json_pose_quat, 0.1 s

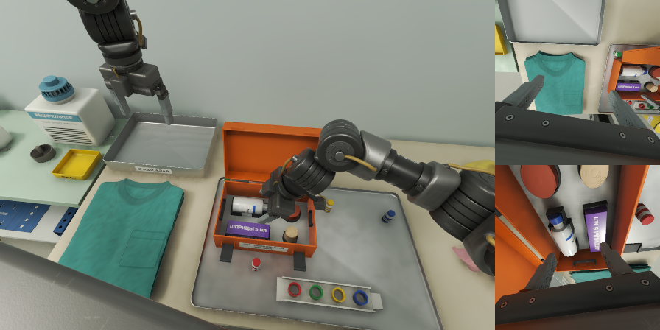R 455 84 119, 3 43 -90, -97 -19 -12, 75. L 495 395 321, 0 0 -100, 0 -100 0, 110. Base. Camera 124 24 688, 61 19 -77, 30 -95 0
{"right": {"position": [0.455, 0.084, 0.119], "rotation": [0.181, -0.762, 0.609, 0.126], "gripper": 0.075}, "left": {"position": [0.495, 0.395, 0.321], "rotation": [0.001, 1.000, 0.000, -0.001], "gripper": 0.110}, "base": [0.000, 0.000, 0.000]}

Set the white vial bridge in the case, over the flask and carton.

{"right": {"position": [0.418, 0.028, 0.122], "rotation": [0.130, -0.768, 0.620, 0.093]}, "left": {"position": [0.494, 0.395, 0.321], "rotation": [0.000, 1.000, 0.000, 0.000]}}
